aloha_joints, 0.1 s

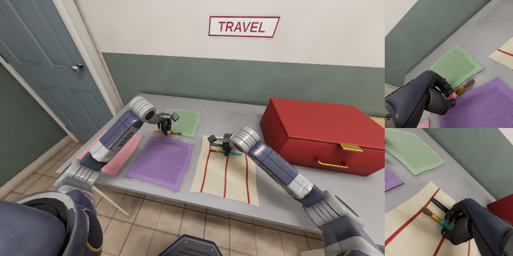R joints 28 56 -72 98 28 -86 50, 531 -67 820, 0 0 -100, 100 9 0, 22, tips 15 29 125, 21 65 126, 4 67 126, -13 65 122, -27 68 109. L joints 50 61 -62 100 42 -88 31, 548 238 880, 0 0 -100, -100 0 0, 9, tips 15 -33 124, 21 -58 126, 5 -58 125, -12 -55 122, -28 -55 109. Torso joints 469. Base. Head 12 43. Camera 115 17 1336, 72 15 -68, 20 -98 0
[0.866, 1.064, -1.086, 1.747, 0.729, -1.531, 0.533, 0.10, 0.015, -0.033, 0.124, 0.021, -0.058, 0.126, 0.005, -0.058, 0.125, -0.012, -0.055, 0.122, -0.028, -0.055, 0.109, 0.481, 0.981, -1.253, 1.717, 0.484, -1.507, 0.866, 0.23, 0.015, 0.029, 0.125, 0.021, 0.065, 0.126, 0.004, 0.067, 0.126, -0.013, 0.065, 0.122, -0.027, 0.068, 0.109, 0.469, 0.000, 0.000, 0.000, 0.202, 0.744]

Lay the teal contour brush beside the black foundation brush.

[0.841, 1.064, -1.089, 1.754, 0.715, -1.542, 0.560, 0.00, 0.015, -0.051, 0.118, 0.020, -0.046, 0.121, 0.004, -0.054, 0.124, -0.012, -0.053, 0.121, -0.028, -0.055, 0.109, 0.485, 1.020, -1.205, 1.751, 0.533, -1.561, 0.844, 0.26, 0.015, 0.027, 0.125, 0.021, 0.067, 0.126, 0.004, 0.067, 0.126, -0.013, 0.066, 0.122, -0.027, 0.068, 0.109, 0.469, 0.000, 0.000, 0.000, 0.202, 0.744]
